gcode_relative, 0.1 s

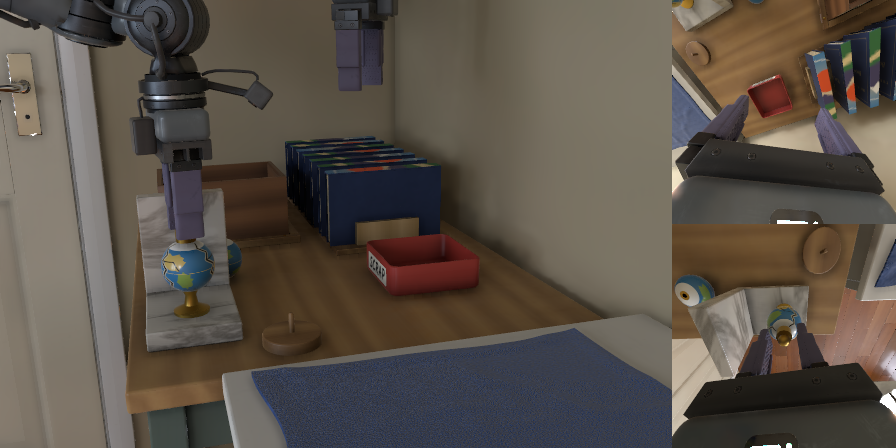R 273 54 125, 0 0 -100, 66 -75 0, 36. L 399 311 260, 0 0 -100, 0 100 0, 94. Base. Camera 650 -562 312, -31 91 -27, 95 31 -2

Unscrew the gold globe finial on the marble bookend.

T1 G91 G1 X-0.2 Y-0.2 Z-1.7
